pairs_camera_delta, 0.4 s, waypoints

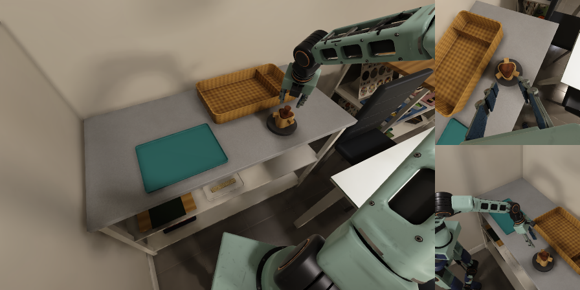R 288 -173 729, 19 22 96, 90 34 -26, 52. Camera 696, 0 -60 -80

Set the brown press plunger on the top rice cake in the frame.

done
